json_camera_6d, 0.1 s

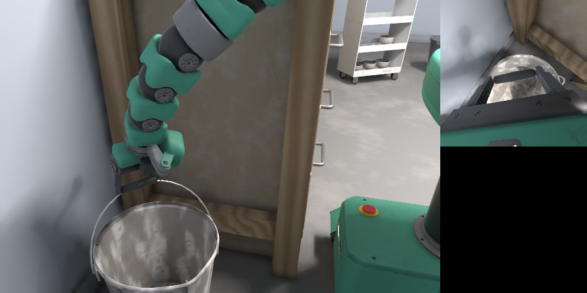R -183 76 796, -24 65 72, 82 -26 51, 90. Camera 827, 0 -88 -48
{"arm": {"position": [-0.183, 0.076, 0.796], "rotation": [-0.517, -0.711, 0.476, 0.822, -0.258, 0.508], "gripper": 0.090}}

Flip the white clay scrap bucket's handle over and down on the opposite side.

{"arm": {"position": [-0.161, 0.078, 0.757], "rotation": [-0.517, -0.701, 0.491, 0.827, -0.263, 0.497], "gripper": 0.088}}
